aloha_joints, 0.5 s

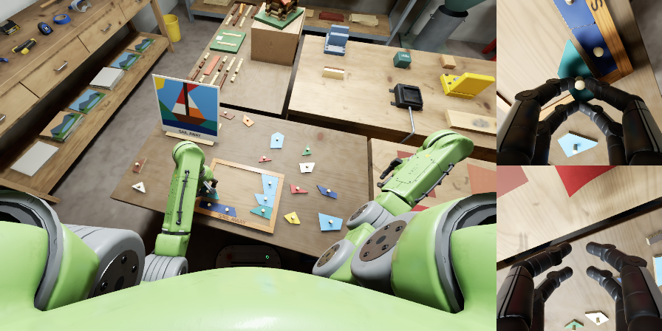R joints 49 -3 58 51 130 135 -63, 381 -539 111, 0 0 -100, -81 58 0, 17, tips 18 -17 146, 18 17 147, -18 17 146, -18 -17 146. L joints -5 -43 68 80 47 -131 3, 371 175 72, 0 1 -100, -66 75 0, 9, tips 18 13 146, 18 -12 146, -18 -6 146, -18 6 146. Torso joints 820. Base. Head 0 62. Camera 95 -2 788, 47 0 -88, 0 -100 0
[-0.081, -0.758, 1.179, 1.393, 0.818, -2.278, 0.054, 0.07, 0.018, 0.013, 0.146, 0.018, -0.012, 0.146, -0.018, -0.006, 0.146, -0.018, 0.006, 0.146, 0.847, -0.051, 1.016, 0.889, 2.265, 2.353, -1.105, 0.14, 0.018, -0.017, 0.146, 0.018, 0.017, 0.147, -0.018, 0.017, 0.146, -0.018, -0.017, 0.146, 0.820, 0.000, 0.000, 0.000, 0.005, 1.081]

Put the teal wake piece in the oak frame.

[-0.105, -0.791, 1.180, 1.408, 0.809, -2.249, 0.120, 0.00, 0.018, 0.009, 0.145, 0.018, -0.007, 0.144, -0.018, 0.002, 0.143, -0.018, -0.002, 0.143, 0.848, -0.051, 1.016, 0.890, 2.266, 2.352, -1.105, 0.14, 0.018, -0.016, 0.146, 0.018, 0.017, 0.146, -0.018, 0.017, 0.146, -0.018, -0.016, 0.146, 0.820, 0.000, 0.000, 0.000, 0.007, 1.079]
